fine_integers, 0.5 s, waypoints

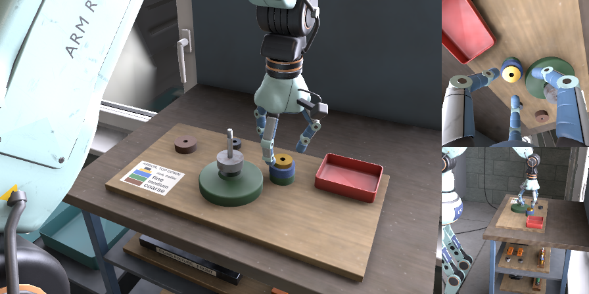R 513 -37 91, 0 0 -100, -49 87 -1, 64, tips 0 -39 146, 35 20 146, -35 20 146. Base. Camera -65 -233 494, 73 40 -55, 47 -88 -3
51330,-3693,9085,-8002,30352,-87,6365,0,-3915,14632,3464,2031,14628,-3482,2001,14620,0,0,0

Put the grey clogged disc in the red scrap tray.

45323,3680,16619,-8132,30288,-132,6353,0,-3991,14629,3428,2027,14627,-3501,2028,14618,0,8,3
